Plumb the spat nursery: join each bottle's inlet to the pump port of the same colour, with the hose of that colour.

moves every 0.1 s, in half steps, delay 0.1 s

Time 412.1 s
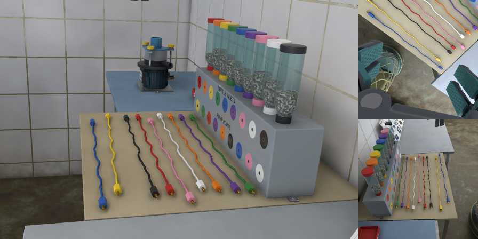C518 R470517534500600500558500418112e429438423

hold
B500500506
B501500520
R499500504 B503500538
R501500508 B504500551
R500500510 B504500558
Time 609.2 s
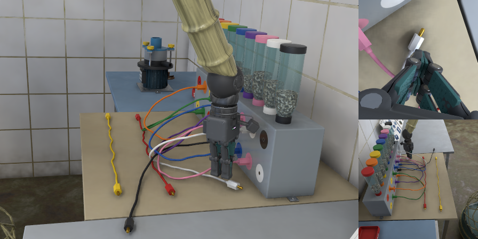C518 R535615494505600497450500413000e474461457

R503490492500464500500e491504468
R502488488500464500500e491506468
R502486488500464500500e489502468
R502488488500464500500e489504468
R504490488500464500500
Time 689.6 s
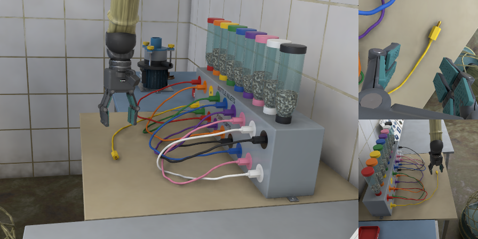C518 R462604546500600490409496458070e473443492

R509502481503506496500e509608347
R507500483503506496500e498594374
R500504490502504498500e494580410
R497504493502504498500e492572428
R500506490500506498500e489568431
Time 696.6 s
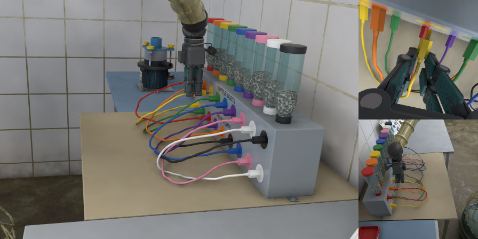C518 R518591595504600501525500403016e481488488

R510498504
R512500504
R514500502
R515500505
R517500505500500498500
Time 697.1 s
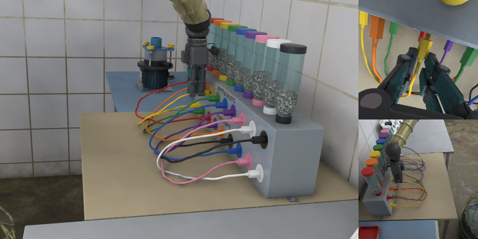C518 R520591596504600501525500403016e481488490

R518498503e501504504
R524498504e501506504
R528498505
R530496505
R528496505
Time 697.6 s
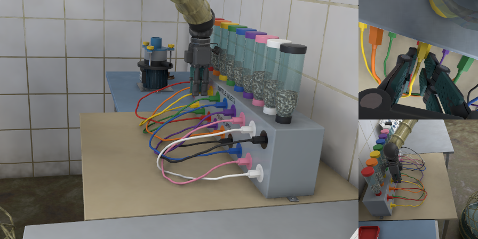C518 R523590596503600501525500403016e481489491

R528498505
hold
hold
R518500503
R508502501
R504502501
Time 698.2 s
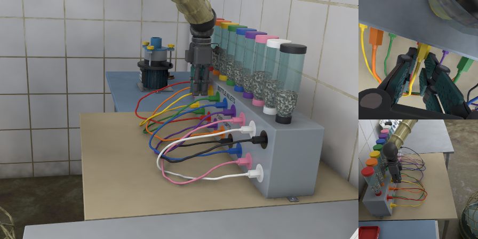C518 R523590596502600501525500403016e481489492

R504502501501500496513
hold
hold
hold
R496496499
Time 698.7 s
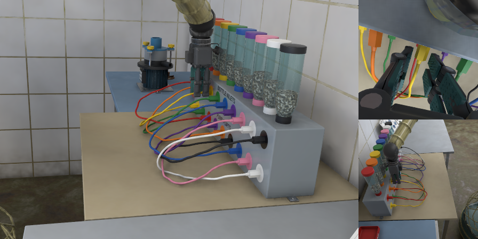C518 R523591596504600501525500403030e481488491

R488480498e500494488
R480462497e499484480
R467440493e499466471
R457422489e497452467
R471404493e496444475
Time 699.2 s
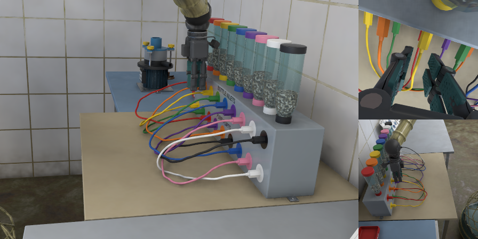C518 R519583595505600501525500403029e481484487

R484398497e495444483
R480402497e493444481
R461414492500502500540e492450474
R434442483500502500540e491462466
R411472475500500502540e492474462
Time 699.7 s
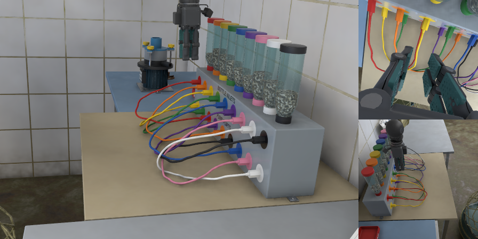C518 R511558593506600502524500403034e479469480

R399492473498500502525e492480462
R397498473e493486468
R395502475e494492473
R397500475e494488475
R397500475e495490479
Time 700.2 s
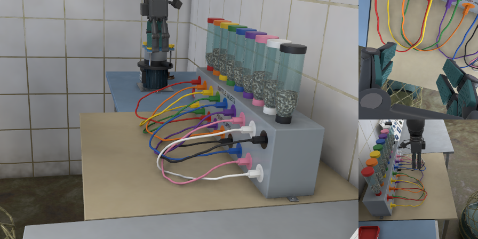C518 R485554587506600501524500403080e477464470

R401500476500500502500e495488481
R420500479e496492487
R444500485e497494491
R471502493e500502498
R490502500e502504500
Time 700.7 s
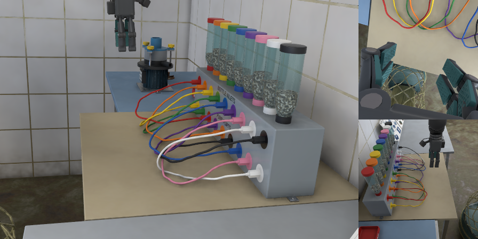C518 R462554581506600501524500403080e476461466

Re500498500
hold
hold
hold
R500500500
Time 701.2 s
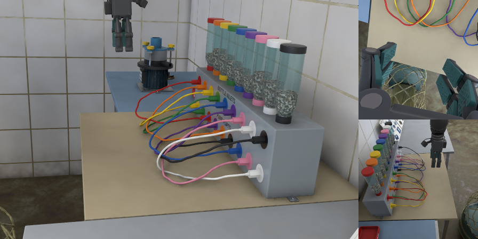C518 R461554581505600501524500403080e476461466

hold
hold
hold
hold
hold
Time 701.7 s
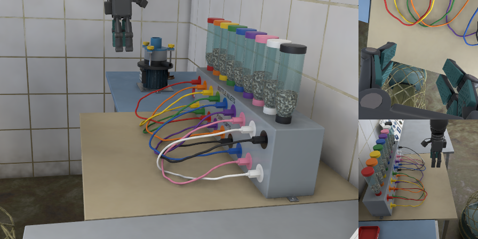C518 R461554580505600501524500403080e476461466

hold
hold
hold
hold
hold
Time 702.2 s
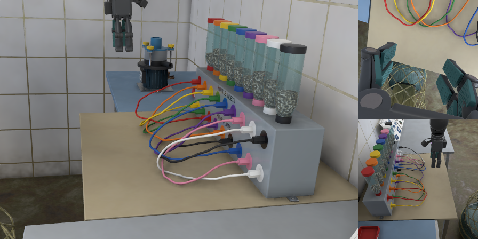C518 R461554580505600501524500403080e476461466

done
